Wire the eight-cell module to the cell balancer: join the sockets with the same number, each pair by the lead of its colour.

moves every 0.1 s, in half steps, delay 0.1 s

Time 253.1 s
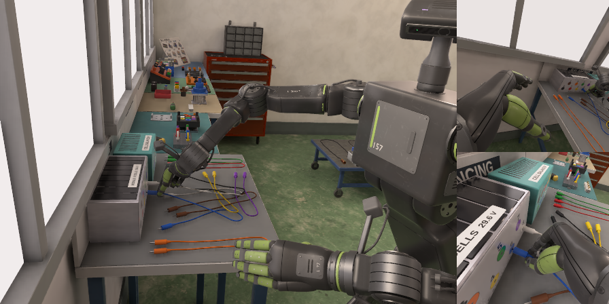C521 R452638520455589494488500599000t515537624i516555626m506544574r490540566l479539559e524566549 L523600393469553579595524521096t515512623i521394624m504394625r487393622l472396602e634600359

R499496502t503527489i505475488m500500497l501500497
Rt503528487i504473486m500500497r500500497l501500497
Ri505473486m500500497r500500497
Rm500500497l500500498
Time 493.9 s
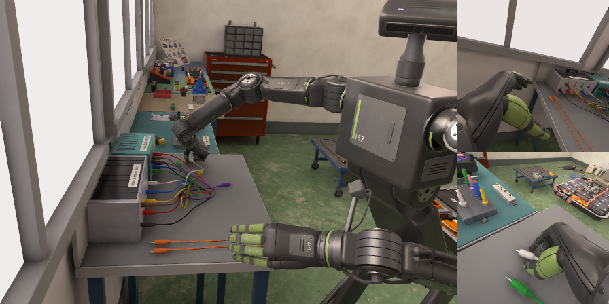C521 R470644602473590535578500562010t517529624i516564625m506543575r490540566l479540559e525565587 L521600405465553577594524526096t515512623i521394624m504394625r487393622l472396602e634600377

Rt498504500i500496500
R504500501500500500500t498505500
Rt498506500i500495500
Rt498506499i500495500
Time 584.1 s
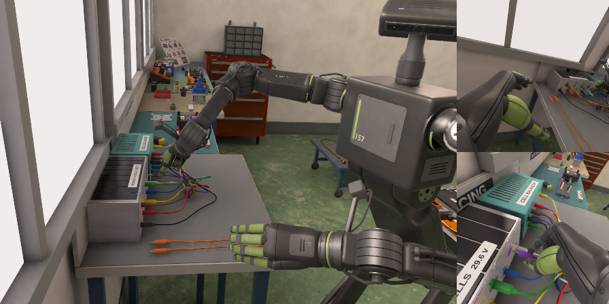C521 R451626529457590495491501600001t516534625i516557626m506545563r490543556l478542551e514552561 L521600405465553577594524526096t515512623i521394624m504394625r487393622l472396602e634600377

R494498500
R499498502
hold
Rt504512496i502488496
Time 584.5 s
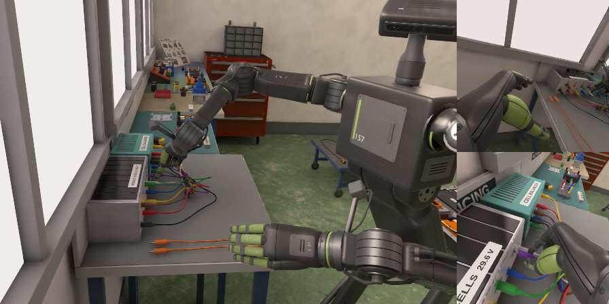C521 R450626528457590496491500600001t516535625i516557626m506545563r490543556l478542551e513552560 L521600405465553577594524526096t515512623i521394624m504394625r487393622l472396602e634600377

Rt504515495i502485495
R500498500t504519493i503481493
R498498499t504521492i504478491
R496498499t505523491i505476490
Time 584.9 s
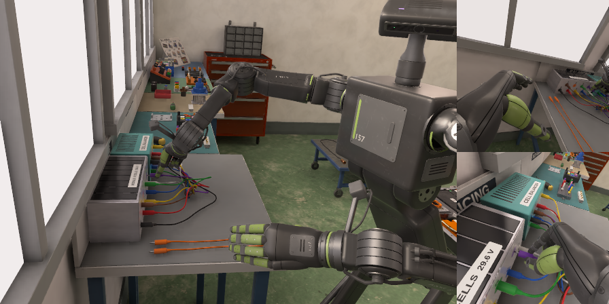C521 R450626528457590496491500600001t516535625i516557626m506545563r490543556l478542551e513552560 L521600405465553577594524526096t515512623i521394624m504394625r487393622l472396602e634600377

R496498499t505524490i505475489
R494498498
R491498498
hold
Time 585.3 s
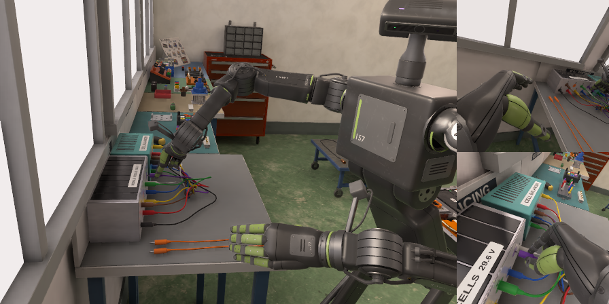C521 R449626528458590496491500600000t516536624i516557626m506545563r490543556l478542551e513553559 L521600405465553577594524526096t515512623i521394624m504394625r487393622l472396602e634600377

R491496498
hold
hold
hold
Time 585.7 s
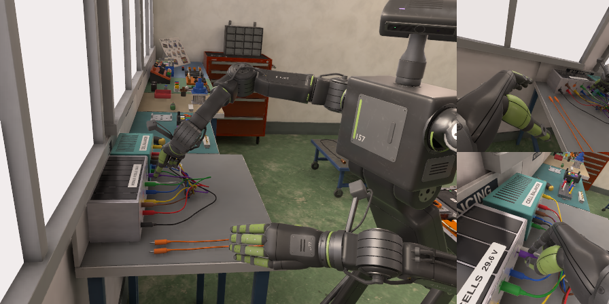C521 R448626528458591496491500600000t516536624i516557626m506545563r490543556l478542551e513553558 L521600405465553577594524526096t515512623i521394624m504394625r487393622l472396602e634600377

hold
R500498500t503512496i502487495
R504498501t499500500i500499500e500492497
R510500503499498502500t500498500i500502500
R516502503499496504500t500496500i500504500
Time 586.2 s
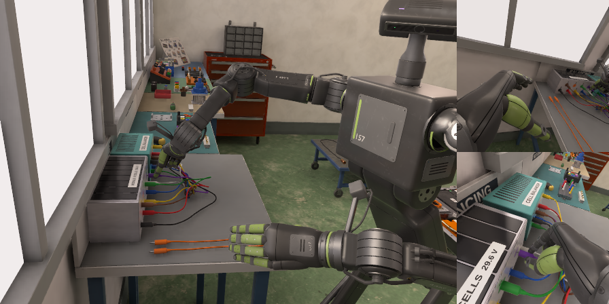C521 R448626528457590496491500600001t516535625i516558627m507545563r490543556l478542551e513552558 L521600405465553577594524526096t515512623i521394624m504394625r487393622l472396602e634600377

R519504506500496506500t500495500i500506499m500500502r500499502l500499501
R517504504499496504500t499495500i499505499m500500504r500497503l501498504
R512502505t499499500i499502499m500499504r500498506l500499503
Ri500499500m500499507r500499504l501498505
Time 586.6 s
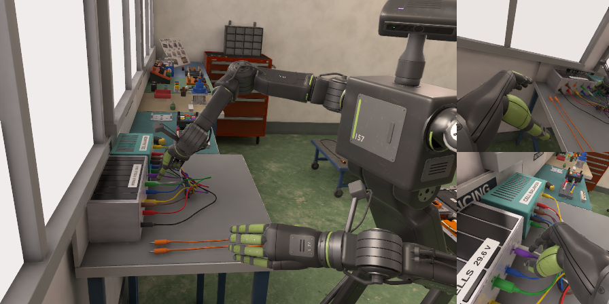C521 R451627528455589494488500599009t516530625i516564626m507545565r490541557l478541552e514551561 L521600405465553577594524526096t515512623i521394624m504394625r487393622l472396602e634600377

Rt500502500i500498500l500500503
Rm500501504r500500502l500500503
Rt500506500i501494500m500500504r500500505l501499503
R500498500502500501500i501494500l501499503
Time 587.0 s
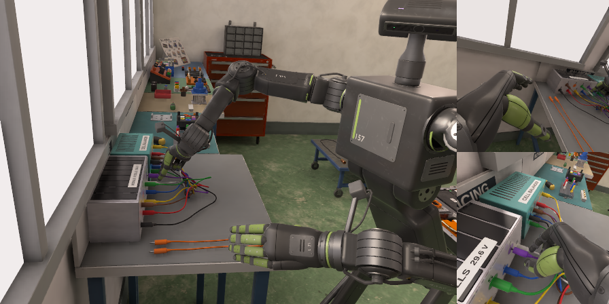C521 R452628528455589494488500599007t515531625i515563626m507544572r490540562l478540557e514551562 L521600405465553577594524526096t515512623i521394624m504394625r487393622l472396602e634600377

Rt500505500i501494500
Rt500505500i501493500
Rt500505500i500499500
Rt501508497i501491496m500500499r500500499l500500499
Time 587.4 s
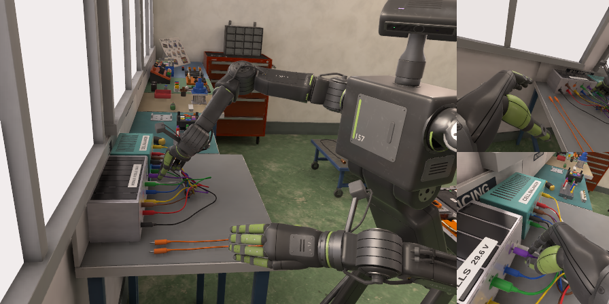C521 R452628528454589495488500599000t515536625i516557627m507543575r490540566l479539560e514552561 L521600405465553577594524526096t515512623i521394624m504394625r487393622l472396602e634600377

Rt501513495i502485494m500500497r500500497l500500497
Rl501500497
Rt501515495i503484494m500500497r500500497
R498496499m500500497r500500497l501501497
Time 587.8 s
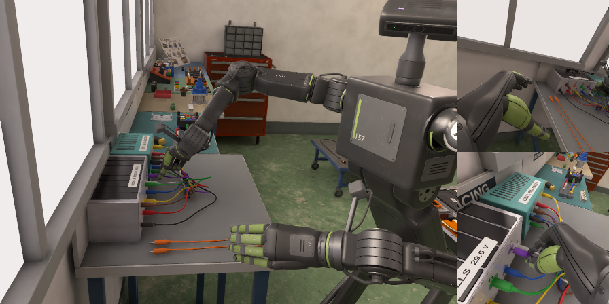C521 R452628528454589495488500599000t515538624i516555626m507543572r490540564l479539558e514552561 L521600405465553577594524526096t515512623i521394624m504394625r487393622l472396602e634600377

R497494497m500500497
R493492496t502516495i503482494m500500497r500500497l500500498
R490492494t502518493i503479492m500500497r500500497l500500498
Rt503520492i504476490m500500497l500500498
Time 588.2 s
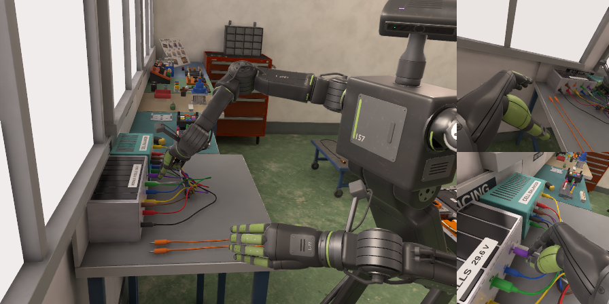C521 R451627528455589495488499599000t514540624i516556626m507544569r490540561l479540555e514552561 L521600405465553577594524526096t515512623i521394624m504394625r487393622l472396602e634600377

Rt502514495i501481493m500500497r500501498l500501498
Rt501508498i500487496m500501499
Rt502507498i502488496m500500501r499501501l500500501
Rm500500503r500500503l500499503
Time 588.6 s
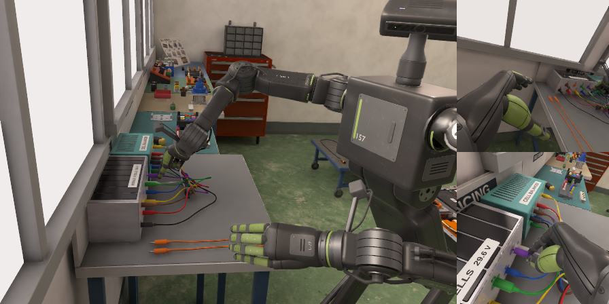C521 R451627528455589495488499599000t513540624i516557627m507544565r490541558l479541552e514552560 L521600405465553577594524526096t515512623i521394624m504394625r487393622l472396602e634600377

Rt502508498m500500503
R493496496m500500503r500500502
R492496493
R489494491
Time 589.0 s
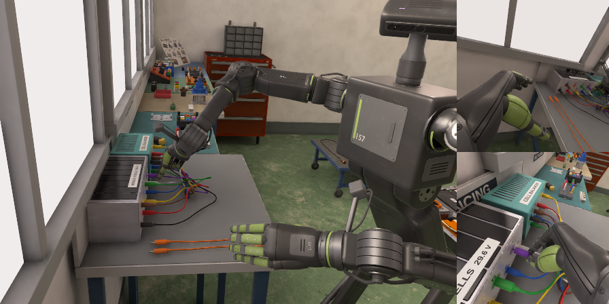C521 R451627528455589495488499599000t513540625i516558627m507544569r490541561l478540555e513552560 L521600405465553577594524526096t515512623i521394624m504394625r487393622l472396602e634600377

R486494488
R482494490
R479496490
R478496492
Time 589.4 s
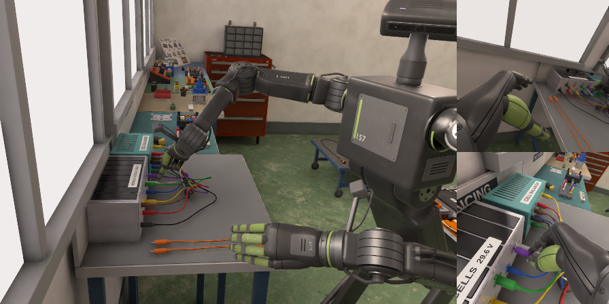C521 R451627527455589496489499599000t513541624i515559627m507544570r490541561l478540555e513552558 L521600405465553577594524526096t515512623i521394624m504394625r487393622l472396602e634600377

R478494492
hold
hold
Rt507509497i503483495r500500501l501500501
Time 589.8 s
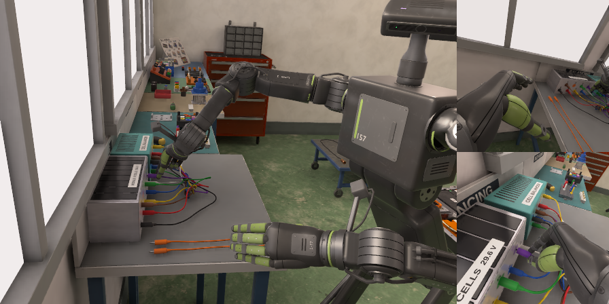C521 R449626527455589496489499599000t508541624i515560627m507544570r490541561l478540555e513552558 L521600405465553577594524526096t515512623i521394624m504394625r487393622l472396602e634600377

Ri503482495
R497500495t508505498i502486496m500500501r500500501
R504500495t508497500i501494497m500500503r500500502l500500502
R509504502t507492501i500501498m499500504
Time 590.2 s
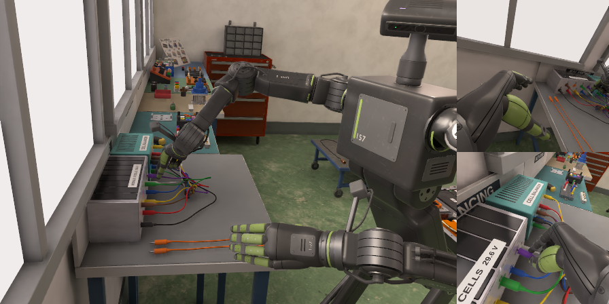C521 R449626527455589496488499599000t508541623i515560628m507544570r490541562l479540556e513552558 L521600405465553577594524526096t515512623i521394624m504394625r487393622l472396602e634600377

R511508509t505491501i500502498r500500502
R512506510t503492500i500501498m500500502r500500502l500500502
Rt501497500i500501499
hold
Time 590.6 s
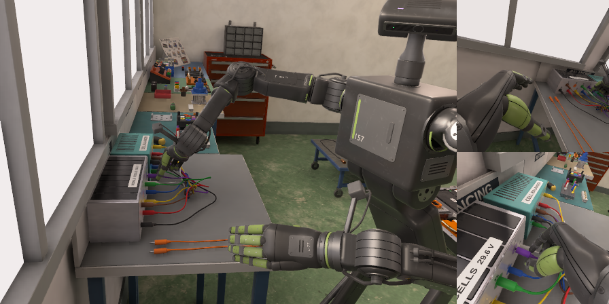C521 R450628527454589495487500599006t515532624i515561625m506544574r490541565l479540558e513552560 L520600405465553577594524526096t515512623i521394624m504394625r487393622l472396602e634600377

Rr500499501
Ri500500501
hold
Rt499505500i500497500
R504500501i500494500
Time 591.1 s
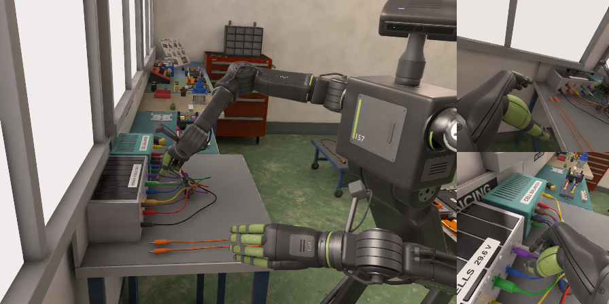C521 R451628528454589495488500599007t516531624i515562626m507544574r490540566l479540560e514552560 L521600405465553577594524526096t515512623i521394624m504394625r487393622l472396602e634600377

R506500502t500505500
Rt500504500i501495500
Rt500504500i501494500
Rt500500499i501496500
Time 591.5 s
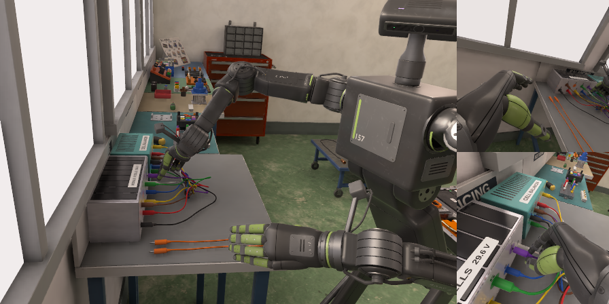C521 R451628528454589495488500599000t515536624i516557626m507544574r490540566l479540560e514552561 L521600405465553577594524526096t515512623i521394624m504394625r487393622l472396602e634600377

Rt501508497i502491496m500500499r500500499l500500499
Rt502515494i503484492m500500497r500500497l500500497
R499498502498500499500t502523491i504478489l501500497
R497494500t502523492i503478490m500500497r500500497
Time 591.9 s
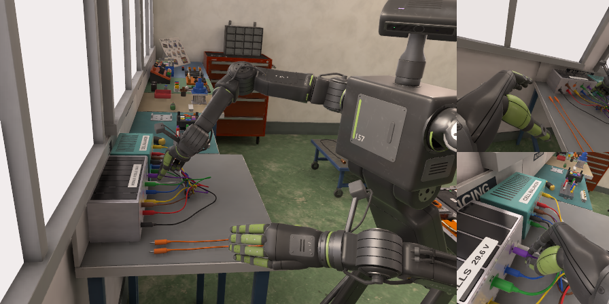C521 R451628528454589495488500599000t515537624i517554626m507544573r490540565l478540558e514552561 L521600405465553577594524526096t515512623i521394624m504394625r487393622l472396602e634600377

R494492498500500500500t503524490i504476489m500500497r500500497l501501498
R491492495t504526489i505472487m500500497r500500497l500500498
R490494494t504526488i505470485m500500497r500500497l500500498
Rm500500497r500500497l500500498
